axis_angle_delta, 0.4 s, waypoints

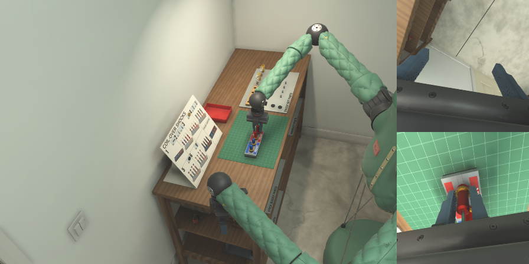R 627 -425 49, 0 0 -100, -95 33 0, 23. L 821 257 230, 0 0 -100, 0 100 0, 110. Base. Camera 755 1018 1395, 10 -73 -67, -99 -3 -12

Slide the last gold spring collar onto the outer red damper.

right position: 0.0 0.0 0.0; rotation: -0.72 -0.69 0.12 0.1; gripper: 4.5
left position: 0.0 0.0 0.0; rotation: -0.77 -0.63 0.03 0.1
base: 0.0 0.0 0.0
